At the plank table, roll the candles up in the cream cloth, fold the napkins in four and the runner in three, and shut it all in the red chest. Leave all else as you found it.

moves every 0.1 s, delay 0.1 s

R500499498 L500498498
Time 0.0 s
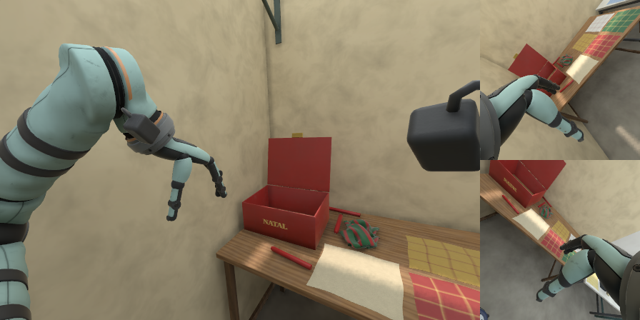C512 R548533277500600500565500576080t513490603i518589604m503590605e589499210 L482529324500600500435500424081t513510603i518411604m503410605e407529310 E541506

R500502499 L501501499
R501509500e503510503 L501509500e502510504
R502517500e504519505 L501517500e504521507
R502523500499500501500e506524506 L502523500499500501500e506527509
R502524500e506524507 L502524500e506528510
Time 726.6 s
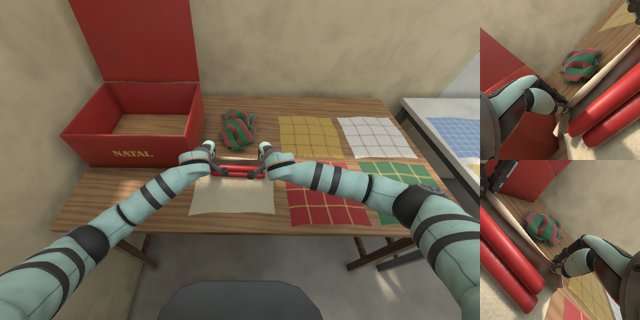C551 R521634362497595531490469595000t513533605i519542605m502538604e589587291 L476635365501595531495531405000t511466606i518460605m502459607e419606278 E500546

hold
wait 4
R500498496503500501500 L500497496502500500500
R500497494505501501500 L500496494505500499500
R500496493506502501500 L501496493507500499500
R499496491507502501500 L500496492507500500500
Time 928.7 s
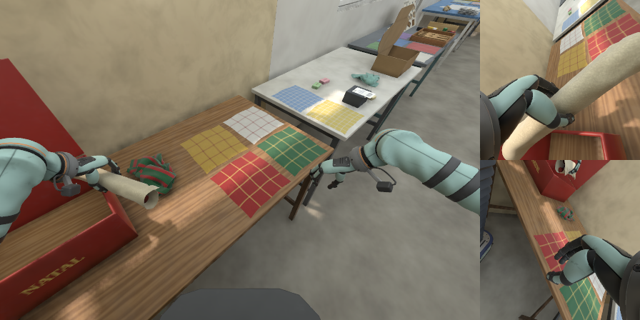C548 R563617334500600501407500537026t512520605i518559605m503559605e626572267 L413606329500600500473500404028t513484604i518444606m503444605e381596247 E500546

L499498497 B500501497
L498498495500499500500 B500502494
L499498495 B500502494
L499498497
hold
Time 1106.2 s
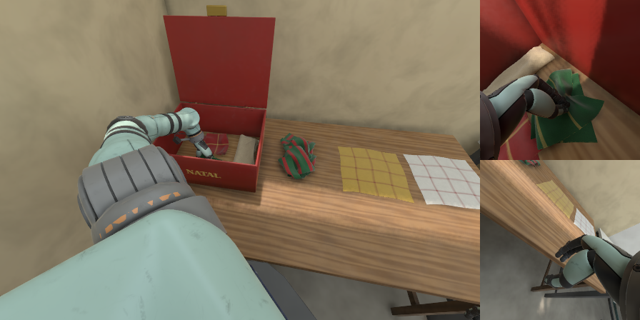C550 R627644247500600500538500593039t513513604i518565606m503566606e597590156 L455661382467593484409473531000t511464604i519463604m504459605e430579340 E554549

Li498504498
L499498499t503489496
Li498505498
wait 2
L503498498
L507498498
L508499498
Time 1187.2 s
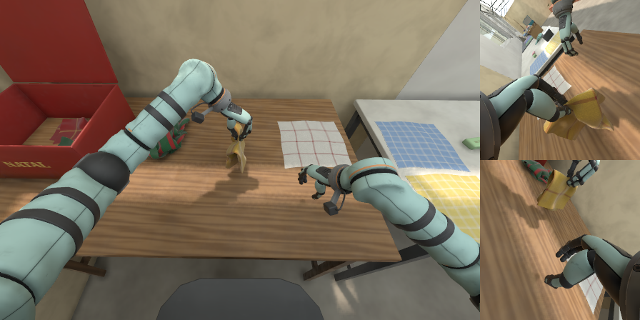C553 R549619318500600500458500591039t512513604i518565605m503565605e613598252 L501602353500600500400500503000t513471604i518459605m507459605e433577303 E500546

hold
hold
hold
hold
hold
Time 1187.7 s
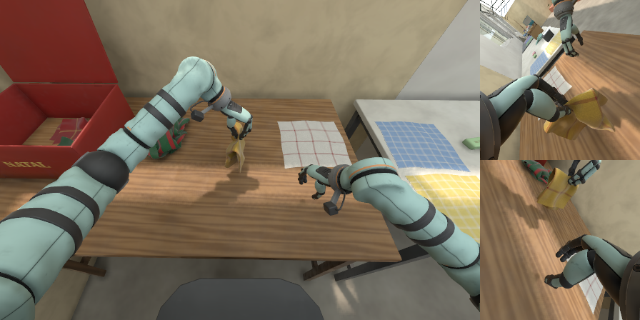C553 R549619318500600500458500591039t512513604i518565605m503565605e613598252 L501602353500600500400500503000t513471604i518459605m507459605e433577303 E500546

hold
hold
hold
hold
hold
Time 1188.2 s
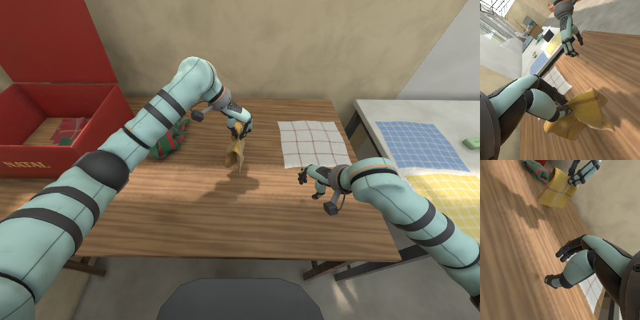C553 R549619318500600500458500591039t512513604i518565605m503565605e613598252 L501602353500600500400500503000t513471604i518459605m507459605e433577303 E500546

hold
hold
hold
hold
hold
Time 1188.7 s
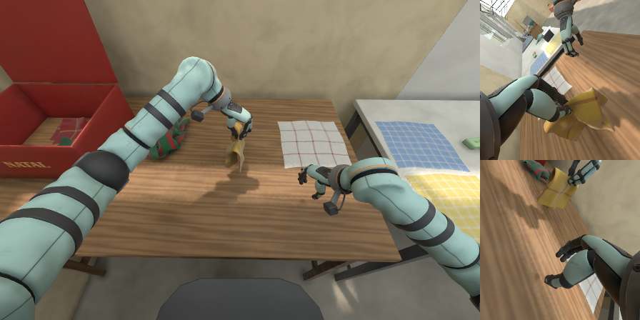C553 R549619318500600500458500591039t512513604i518565605m503565605e613598252 L501602353500600500400500503000t513471604i518459605m507459605e433577303 E500546

hold
hold
hold
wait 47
L489496495500497500500
L479493490500493500500
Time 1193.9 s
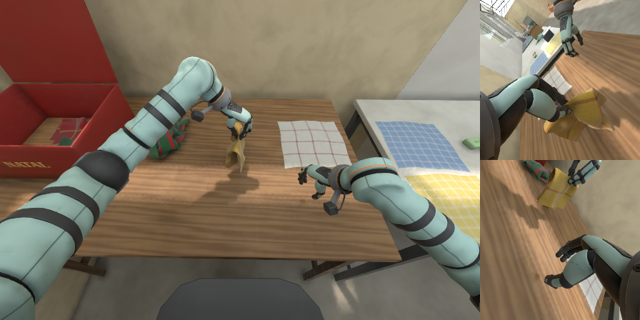C553 R549619318500600500458500591039t512513604i518565605m503565605e613598252 L501601353500600500400500503000t513471604i518459605m507459605e431578302 E500546

L471491486500490500500
L466490484500488500500
L465490483500487500500
L465490483499487500500e466503484
L465489484499488500500e467501483
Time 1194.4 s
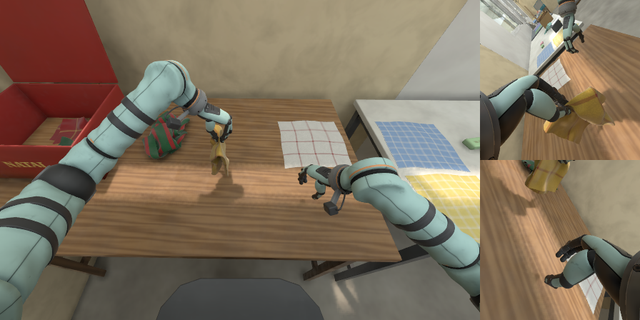C553 R549619318500600500458500591039t512513604i518565605m503565605e614598252 L484597345500600501402500481000t513471604i518459605m507459605e411581295 E500546

L465490484499488500500e467498482
L465490484499487500500e467496480
L464489484500487500500e468494478
L464490483499488501500e470493477
L465490483499487500500
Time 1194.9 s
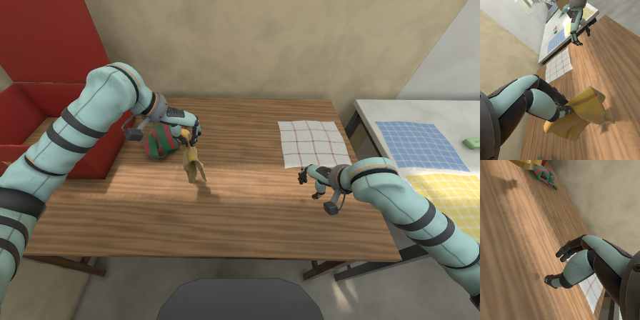C553 R549619318500600500458500591039t512513604i518565605m503565605e613598252 L464592337500600501409501458000t513471604i518459605m507459605e392579283 E500546

L465489484499487500500
L465489484499488501500
L465490484500488501500
L467490485500488500500e478489471
L474491488499490500500e484492477
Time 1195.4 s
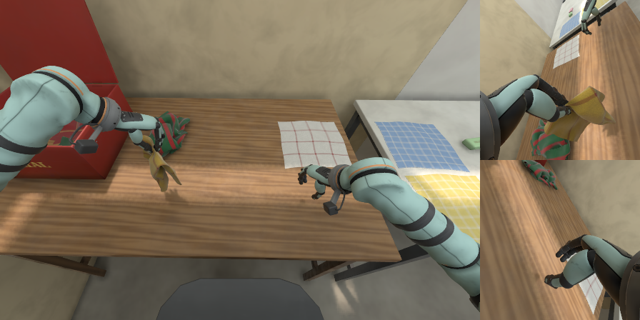C552 R549619318500600500458500591039t512513604i518565605m503565605e614598252 L445587329500600501422500437000t513471604i518459605m507459605e377572267 E500546

L482494491499493500500
L491496495
hold
hold
hold
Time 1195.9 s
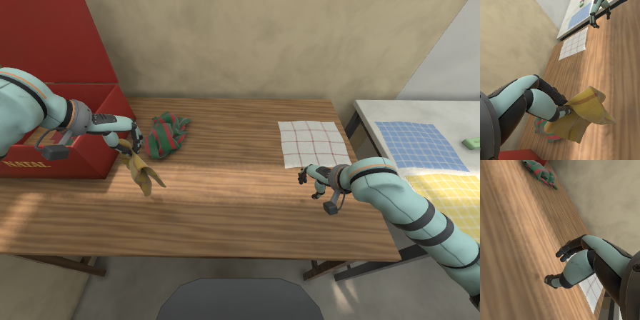C552 R549619319500600500458500591039t512513604i518565605m503565605e614598252 L439585326500600500428500431000t513471604i518459605m507459605e374570262 E500546

L500499499
hold
hold
L501499499
hold
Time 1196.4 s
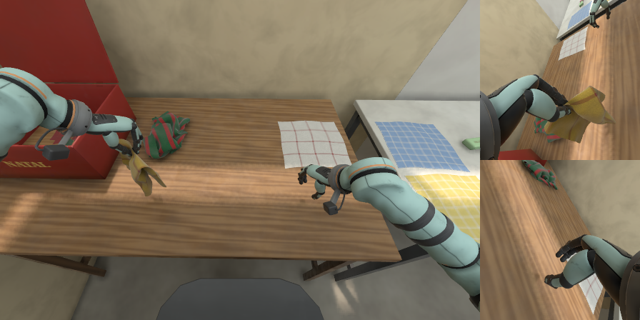C552 R549619319500600500458500591039t512513604i518565605m503565605e614598252 L439585326500600500428500431000t513471604i518459605m507459605e375570262 E500546

hold
hold
R500498499
R500494499e504490503 L500494498e496484497
R500486499e509474505 L500486498e492463494
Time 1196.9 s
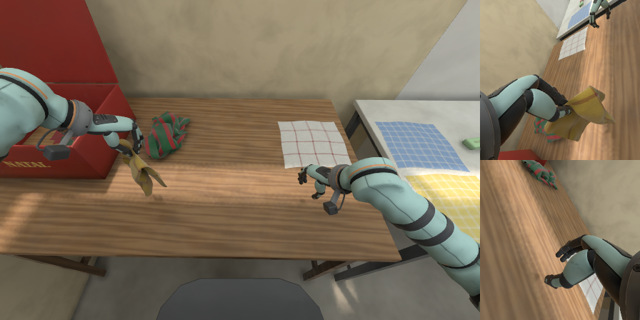C552 R549619319500600500458500591039t512513604i518565605m503565605e614597253 L439585326500600500428500431000t513471604i518459605m507459605e374567262 E500546

R500479499e510464504 L500479498501500500500e493453493
R501474498e509460504 L500474498e496453494
R501473498e508461504 L500472498e498458496
R500476499e505466503 L500475499e500466498
R500479500e503470501 L500479500e501471498
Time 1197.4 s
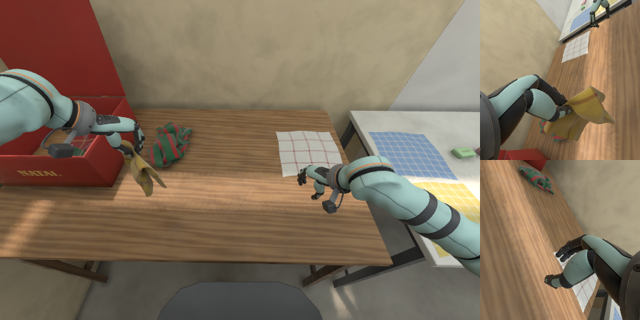C550 R549618324500600501458499591039t512513604i518565605m503565605e619588261 L439584330500600501428500431000t513471604i518459605m507459605e371555264 E500546

R500479500e502471501 L500480500e501472498
R500480499e503471501 L500480499e501472499
R501482499e503472501 L501482499e501474499
R501487499e501476499 L501488499e501478499
R500495499e501485500 L500494500500500500500e501487500
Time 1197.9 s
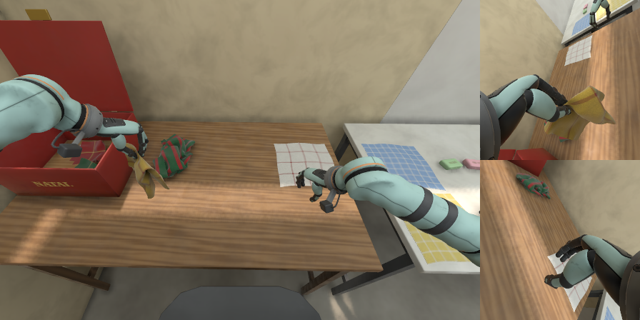C548 R549620328500600500458500591039t512513604i518565605m503565605e620584265 L439586335500600501428500431000t513471604i518459605m507459605e372552267 E500546

hold
L500500499
hold
hold
hold
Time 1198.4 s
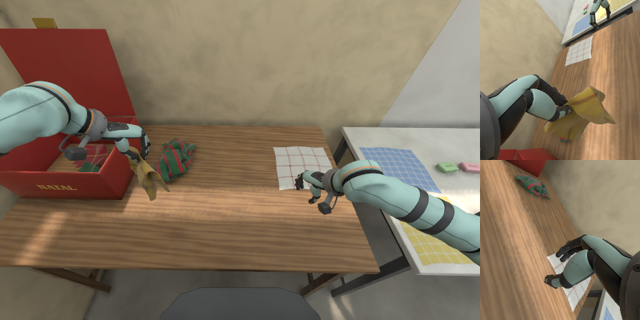C548 R549622328500600500458500591039t512513604i518565605m503565605e621585265 L439588335500600500428500431000t513471604i518459605m507459605e372552267 E500546

B499502498
B497508492
B494516484
B491524475
B488532467
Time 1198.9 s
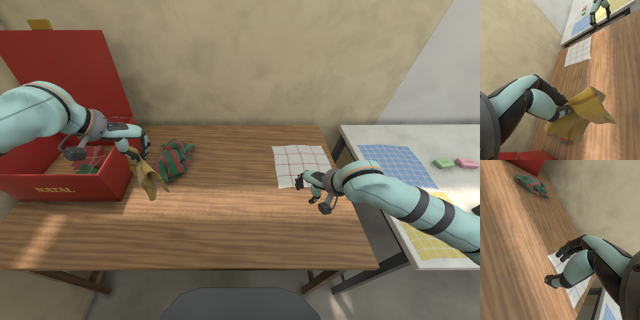C548 R549622328499600500458500591039t512513604i518565605m503565605e617585262 L438588335500600500428500431000t513471604i518459605m507459605e368552267 E500546

B486539460
L497499498500500500500 B484545454
B482551448
B480556443
B479560439
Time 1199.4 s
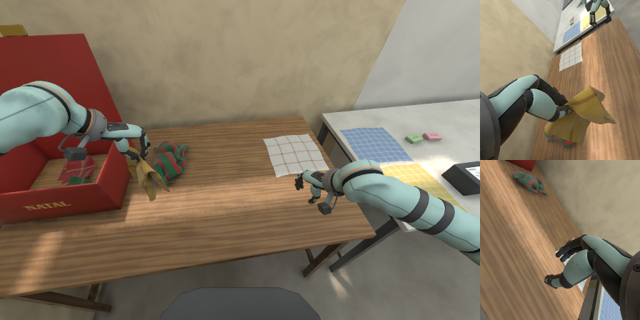C548 R549622328500600500458500591039t512513604i518565605m503565605e617585261 L438588335500600500428500431000t513471604i518459605m507459605e368553269 E500546

B479563436
B479565434
L497499500 B479564435
B478563435
B479561437
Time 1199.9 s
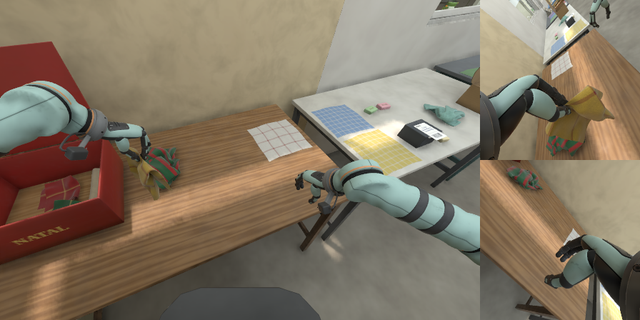C548 R549622329500600500458500591039t512513604i518565605m503565605e618585262 L439588336500600500428500431000t513471604i518459605m507459605e369553270 E500546

B480559441
B481555445
B483549450
B485543456
B487536463
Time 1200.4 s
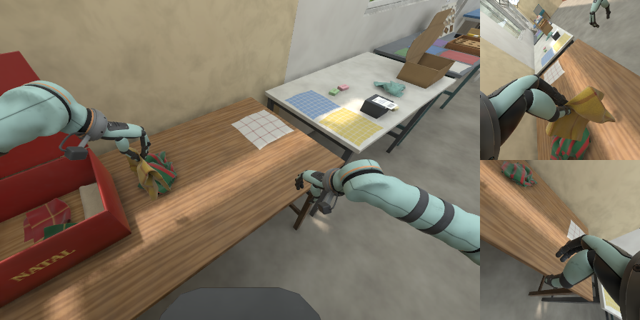C548 R550621329500600501458500591039t512513604i518565605m503565605e620585264 L439588336500600500428500431000t513471604i518459605m507459605e371553269 E500546

B490529470
B492521479
B495512487
hold
hold
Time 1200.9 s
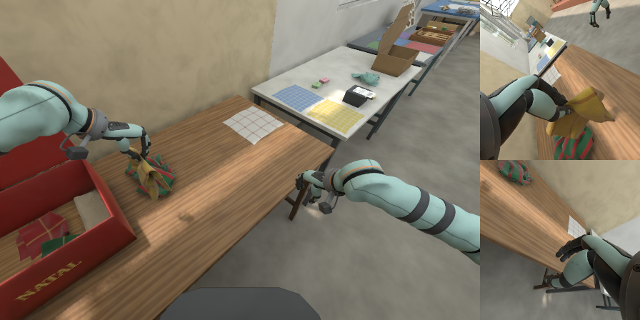C548 R550621329500600500458500591039t512513604i518565605m503565605e622585266 L439588336500600500428500431000t513471604i518459605m507459605e373553268 E500546

hold
hold
hold
hold
E502500
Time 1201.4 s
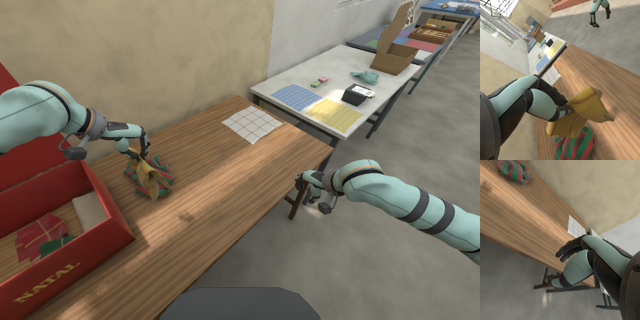C548 R549622328500600500458500591039t512513604i518565605m503565605e620585265 L439588335500600500428500431000t513471604i518459605m507459605e371552267 E500546

E517500
E545502
E579504
E609506
E628507
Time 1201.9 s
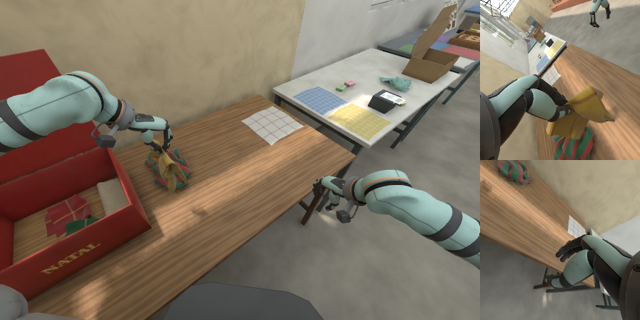C549 R570622315500600500479500598039t512513604i518565605m503565605e625584238 L463588347500600500414500449000t513471604i518459605m507459605e383552295 E513546

E633507
E623506
E599505
E564504
hold
